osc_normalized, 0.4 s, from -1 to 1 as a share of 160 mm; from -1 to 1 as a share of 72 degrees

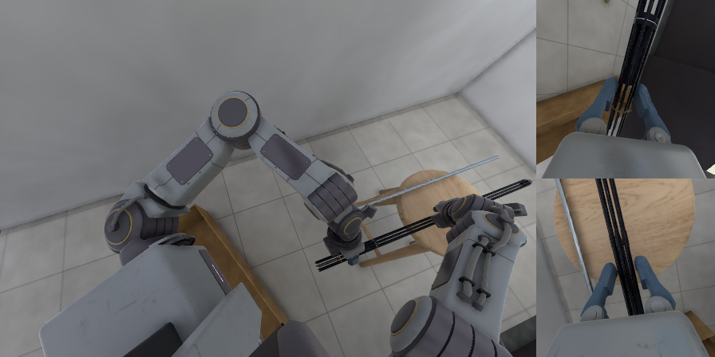R 625 -197 531, 45 -19 -87, -34 -94 4, 25. L 345 -94 532, 3 -55 -84, -28 -81 52, 22. Base. Camera 195 44 1026, 23 28 -93, 78 -63 0

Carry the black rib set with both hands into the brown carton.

[-0.006, 0.006, 0.013, 0.000, 0.000, 0.000, 1.00, -0.002, 0.005, 0.017, 0.000, 0.000, 0.000, 0.98, 0.000, 0.000, 0.000]
